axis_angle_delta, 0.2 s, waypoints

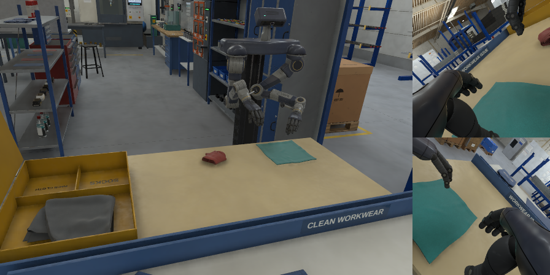R 343 -165 163, 17 5 -98, 93 33 17, 71, tips 15 4 125, 21 90 126, 3 90 125, -12 90 121, -28 92 108. L 394 33 106, 32 -36 -88, -71 52 -48, 85, tips 15 3 124, 21 -96 125, 4 -96 125, -13 -97 121, -28 -97 106. Base. Camera 1850 -949 809, -87 28 -41, 29 96 4

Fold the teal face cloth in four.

right position: 0.0 0.0 0.0; gripper: 7.1; thumb: 0.0 0.0 0.0; index: 0.0 0.0 0.0; middle: 0.0 0.0 0.0; ring: 0.0 0.0 0.0; little: 0.0 0.0 0.0
left position: 0.8 1.2 1.0; rotation: 0.38 0.64 0.67 8.5; gripper: 8.5; thumb: 0.0 0.0 0.0; index: 0.0 0.0 0.0; middle: 0.0 0.0 0.0; ring: 0.0 0.0 0.0; little: -0.1 0.0 0.0
base: 0.0 0.0 0.0
